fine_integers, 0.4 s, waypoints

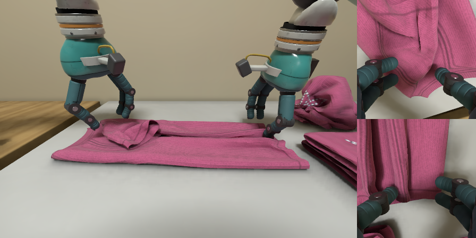R 491 -184 38, 25 0 -97, 97 -1 25, 46, tips 0 -32 145, 12 31 146, -12 31 146. L 485 146 54, 18 0 -98, -75 65 -13, 45, tips 0 32 146, 12 -31 147, -12 -31 146. Base. Head 0 23. Camera 192 0 170, 92 0 -39, 0 -100 0
49127,-18413,3788,21011,20816,2655,4600,0,-3214,14529,1152,3089,14616,-1151,3104,14647,48528,14632,5416,-12519,26974,-1079,4532,0,3180,14559,1152,-3067,14685,-1151,-3056,14648,0,0,0,-14,3984

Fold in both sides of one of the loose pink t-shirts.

47772,-18453,4028,21007,20826,2648,4544,0,-3201,14519,1152,3103,14636,-1152,3090,14659,47578,15194,5604,-12528,26977,-1076,4518,0,3203,14559,1152,-3151,14639,-1152,-3064,14650,1,0,0,-14,3989
